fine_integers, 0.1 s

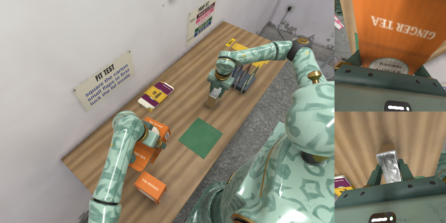R 426 -316 89, 0 0 -100, -100 -7 0, 44. L 469 115 178, -2 -34 -94, 98 16 -7, 103. Base. Camera 218 313 847, 36 -42 -83, -77 -64 0
42626,-31637,8882,-22995,21399,35,4362,46936,11462,17806,18627,22264,-4052,10283,0,0,0

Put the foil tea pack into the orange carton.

42274,-31511,11992,-23091,21286,30,4077,46892,11993,17902,14726,25514,-4627,9924,-4,-2,0
